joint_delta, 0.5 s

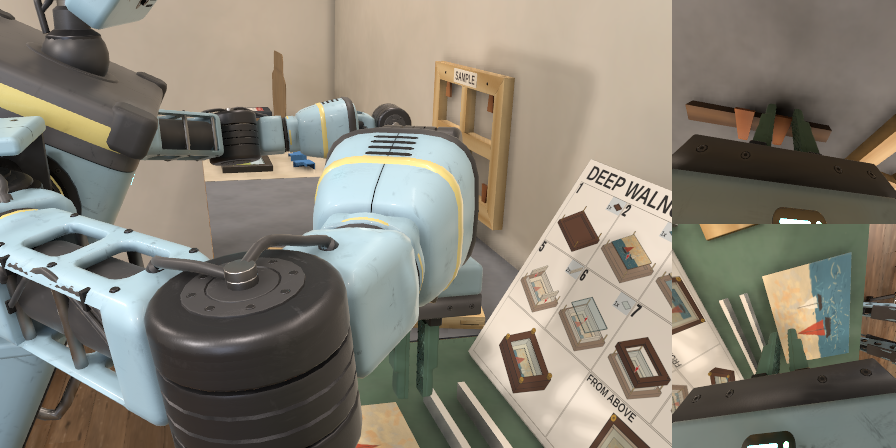R joints 118 59 -84 122 -86 98 153, 421 -270 114, 0 -3 -100, -100 0 0, 12. L joints 97 47 -61 54 -109 95 3, 609 486 22, 1 -1 -100, 0 -100 1, 23. Torso joints 420. Base. Camera 232 -833 459, 19 93 -30, 98 -20 1

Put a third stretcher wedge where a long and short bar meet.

R505413490494443520413497 L525504507543504543575489 B500500500
